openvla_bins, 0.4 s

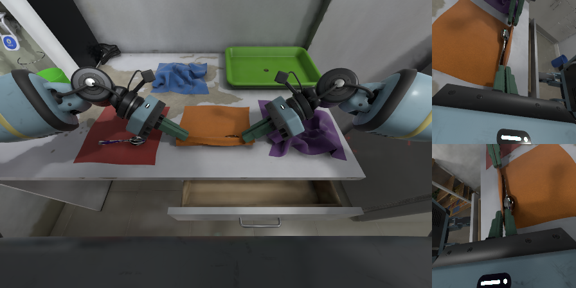R 84 -22 411, -81 46 37, 0 -63 78, 7. L -89 -25 412, 80 45 38, 1 64 -77, 2. Base. Head 0 57. Camera 495, 0 -54 -84

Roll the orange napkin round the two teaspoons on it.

128 119 135 108 128 128 12 128 119 135 109 128 128 8 128 128 128 128 128
